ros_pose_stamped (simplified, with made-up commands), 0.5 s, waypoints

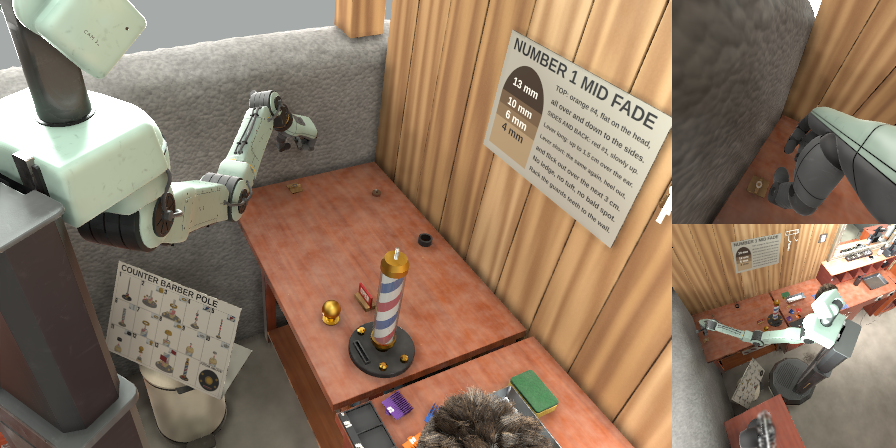R 870 235 935, 16 26 -95, 86 -52 0, 14, tips 22 33 129, 23 80 131, 8 52 89, -13 48 79. Base. Camera -323 -575 1836, 68 37 -64, 51 -86 5
pose: {position: {x: 0.8705, y: 0.2351, z: 0.9350}, orientation: {x: -0.860, y: -0.486, z: -0.135, w: 0.075}}
gripper: {position: 0.0145}
thumb: {thumb_x: 0.0224, thumb_y: 0.0326, thumb_z: 0.1289}
index: {index_x: 0.0230, index_y: 0.0799, index_z: 0.1306}
middle: {middle_x: 0.0081, middle_y: 0.0524, middle_z: 0.0892}
ring: {ring_x: -0.0132, ring_y: 0.0484, ring_z: 0.0795}
base: {forward: 0.0000, left: 0.0000, turn_left: 0.000}

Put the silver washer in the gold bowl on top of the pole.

pose: {position: {x: 0.8705, y: 0.2356, z: 0.8167}, orientation: {x: -0.860, y: -0.486, z: -0.135, w: 0.075}}
thumb: {thumb_x: 0.0223, thumb_y: 0.0325, thumb_z: 0.1289}
index: {index_x: 0.0232, index_y: 0.0801, index_z: 0.1301}
middle: {middle_x: 0.0075, middle_y: 0.0525, middle_z: 0.0894}
ring: {ring_x: -0.0137, ring_y: 0.0484, ring_z: 0.0796}
base: {forward: 0.0001, left: 0.0000, turn_left: 0.000}
